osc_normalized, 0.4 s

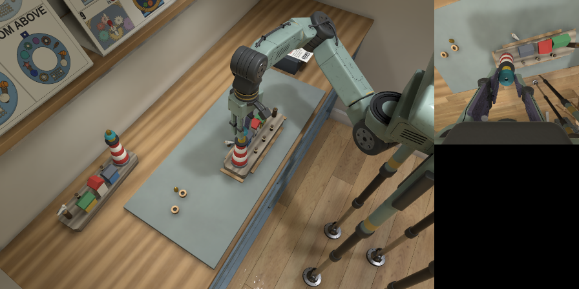R 575 203 232, 0 0 -100, -26 -96 0, 32. Base. Camera 320 730 977, 32 -48 -82, -84 -54 -1

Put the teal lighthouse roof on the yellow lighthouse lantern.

[0.000, -0.001, -0.052, 0.000, 0.000, 0.000, 0.53, 0.000, 0.000, 0.000]
